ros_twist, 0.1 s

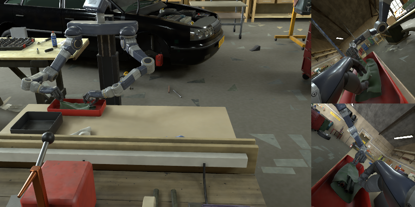R 541 -196 909, 2 54 -84, 4 84 55, 0, tips 15 43 124, 23 49 125, 7 51 126, -10 43 56, -22 42 51. L 513 -20 874, -2 -56 -83, 3 83 -56, 21, tips 15 -29 124, 23 -66 125, 6 -65 125, -10 -40 66, -21 -39 60. Base. Camera 2356 537 1744, -90 -5 -43, -5 100 -1

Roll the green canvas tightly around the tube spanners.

right_twist: {linear: {x: 0.000, y: 0.000, z: 0.000}, angular: {x: 0.00, y: 0.00, z: 0.00}}
right_gripper: {position: 0.000}
right_thumb: {thumb_x: 0.000, thumb_y: 0.000, thumb_z: 0.000}
right_index: {index_x: 0.000, index_y: 0.000, index_z: 0.000}
right_middle: {middle_x: 0.000, middle_y: 0.000, middle_z: 0.000}
right_ring: {ring_x: 0.000, ring_y: 0.000, ring_z: 0.000}
right_little: {little_x: 0.000, little_y: 0.000, little_z: 0.000}
left_twist: {linear: {x: -0.003, y: 0.009, z: 0.005}, angular: {x: 0.00, y: 0.00, z: 0.00}}
left_gripper: {position: 0.015}
left_thumb: {thumb_x: 0.000, thumb_y: 0.000, thumb_z: 0.000}
left_index: {index_x: 0.000, index_y: 0.000, index_z: 0.000}
left_middle: {middle_x: 0.000, middle_y: 0.009, middle_z: 0.000}
left_ring: {ring_x: 0.000, ring_y: 0.000, ring_z: 0.000}
left_little: {little_x: 0.000, little_y: 0.000, little_z: 0.000}
cmd_vel: {linear: {x: 0.000, y: 0.000}, angular: {z: 0.00}}
